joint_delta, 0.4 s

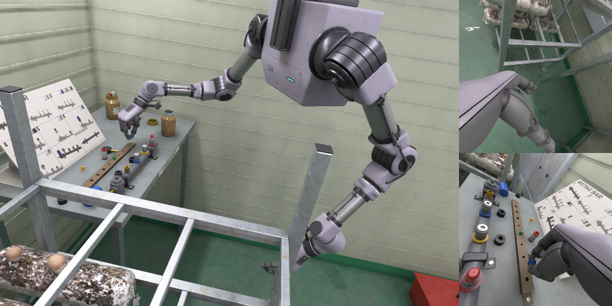R joints 4 37 87 58 -57 -33, 492 -452 952, 5 3 -100, 90 43 6, 0, tips 14 35 124, 21 55 126, 5 44 65, -12 41 58, -27 38 53. L joints -49 3 88 89 -21 0, 49 136 758, 29 -85 -44, -56 -52 64, 96, tips 15 12 123, 26 -105 124, 5 -106 125, -16 -106 122, -40 -102 103. Torso joints 788. Base. Camera 547 742 1546, -36 -80 -48, -93 34 13

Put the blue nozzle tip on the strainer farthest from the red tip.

R501417631458357455500t502511497i499490496m500501497r500501498l500501498 L500500500500500500500i500500500m500500500 B500500500
